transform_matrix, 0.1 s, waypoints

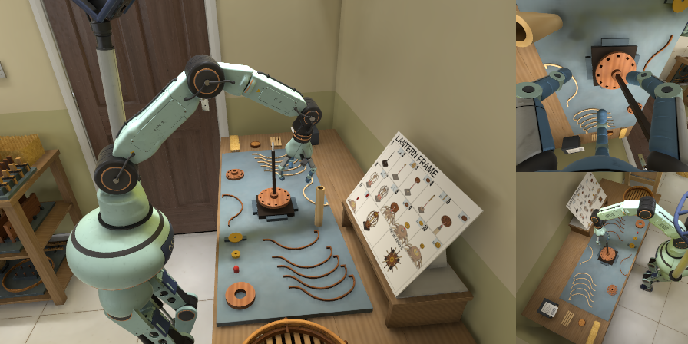R 534 156 200, -16 12 -98, -86 47 20, 86, tips 0 -57 147, 41 24 146, -42 24 147. Base. Camera 377 -892 851, 2 86 -52, 100 -6 -5
matrix: -0.481 -0.861 -0.164 0.534 -0.877 0.466 0.119 0.156 -0.026 0.201 -0.979 0.200; gripper: 0.086; thumb: 0.000 -0.057 0.147; index: 0.041 0.024 0.146; middle: -0.042 0.024 0.147
base: 0.000 0.000 0.000

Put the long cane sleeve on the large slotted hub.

matrix: -0.483 -0.858 -0.176 0.546 -0.876 0.469 0.118 0.150 -0.018 0.211 -0.977 0.213; gripper: 0.067; thumb: 0.000 -0.048 0.147; index: 0.031 0.018 0.146; middle: -0.032 0.018 0.147
